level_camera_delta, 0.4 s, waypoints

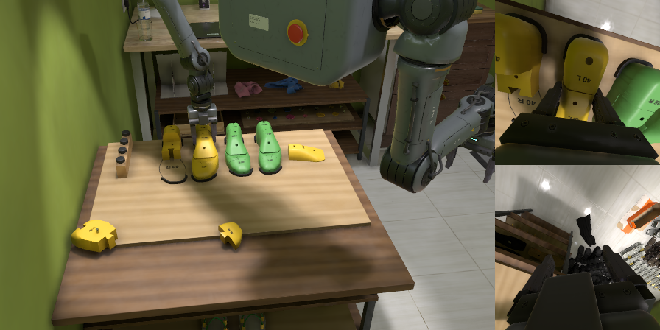R 602 730 1070, 0 100 0, 73 0 -68, 94. L -157 826 1412, 0 100 0, 98 0 19, 57. Base. Camera 892, 0 55 83, 100 1 0

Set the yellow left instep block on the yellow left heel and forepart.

R500500500 L501502500499500500534 B500500500
